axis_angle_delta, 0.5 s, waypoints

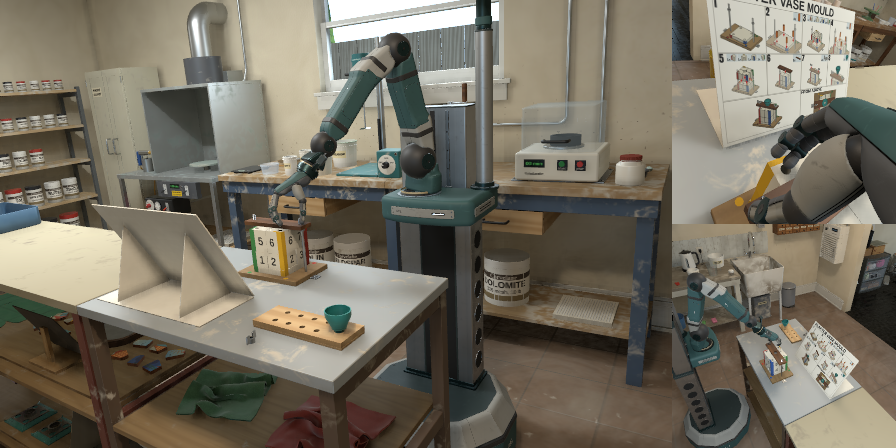R 485 -189 995, 29 22 -93, 59 -81 0, 44, tips 16 14 125, 24 73 126, 6 74 125. Base. Camera 1556 730 1346, -79 -56 -26, -56 82 -8

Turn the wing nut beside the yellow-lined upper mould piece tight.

position: 0.4 -0.5 0.0; rotation: -0.72 -0.52 -0.45 0.5; gripper: 2.9; thumb: 0.2 2.8 -0.6; index: 0.0 0.0 0.0; middle: 0.0 0.0 0.0
base: 0.0 0.0 0.0
